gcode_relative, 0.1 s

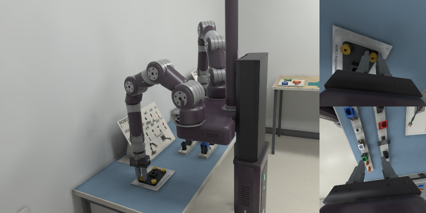R 235 -414 254, 0 1 -100, 100 -4 0, 48. L 369 142 26, -1 0 -100, 99 15 -1, 23. Base. Camera -364 1106 762, 50 -82 -29, -86 -50 -8

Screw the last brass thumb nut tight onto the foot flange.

T2 G91 G1 X0.0 Y0.0 Z0.0 A0.0 B-0.2 C-11.9 S6.9
